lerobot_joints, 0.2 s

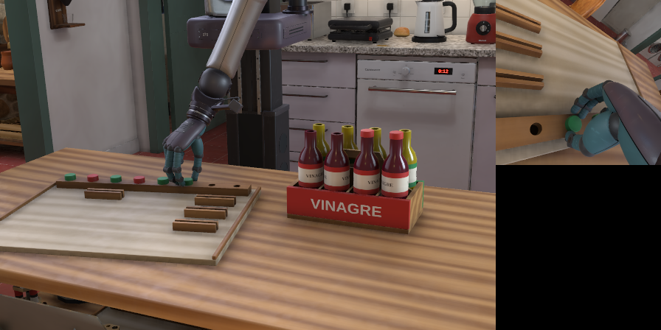R joints -44 76 -25 111 20 -25 44, 476 73 45, 0 -1 -100, 93 -37 0, 28, tips 15 25 124, 24 68 125, 6 68 125, -10 41 66, -21 39 60. Torso joints 892. Base. Camera 1805 860 535, -87 -41 -29, -42 91 -3
{"j1.pos": -44.0, "j2.pos": 76.3, "j3.pos": -25.1, "j4.pos": 111.0, "j5.pos": 19.8, "j6.pos": -25.2, "j7.pos": 43.7, "grip.pos": 29, "thumb_x.pos": 15.4, "thumb_y.pos": 24.8, "thumb_z.pos": 124.1, "index_x.pos": 24.1, "index_y.pos": 68.1, "index_z.pos": 125.2, "middle_x.pos": 6.2, "middle_y.pos": 67.8, "middle_z.pos": 125.3, "ring_x.pos": -9.5, "ring_y.pos": 40.7, "ring_z.pos": 66.1, "little_x.pos": -21.1, "little_y.pos": 38.6, "little_z.pos": 59.7, "t1.pos": 892.0, "forward.pos": 0.0, "left.pos": 0.0, "turn_left.pos": 0.0}

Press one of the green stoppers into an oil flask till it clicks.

{"j1.pos": -44.0, "j2.pos": 76.4, "j3.pos": -25.0, "j4.pos": 110.9, "j5.pos": 19.9, "j6.pos": -25.2, "j7.pos": 43.8, "grip.pos": 22, "thumb_x.pos": 15.3, "thumb_y.pos": 27.0, "thumb_z.pos": 124.1, "index_x.pos": 24.1, "index_y.pos": 63.1, "index_z.pos": 125.2, "middle_x.pos": 6.2, "middle_y.pos": 62.8, "middle_z.pos": 125.3, "ring_x.pos": -9.5, "ring_y.pos": 40.7, "ring_z.pos": 65.8, "little_x.pos": -20.8, "little_y.pos": 38.6, "little_z.pos": 59.8, "t1.pos": 892.0, "forward.pos": 0.0, "left.pos": 0.0, "turn_left.pos": 0.0}
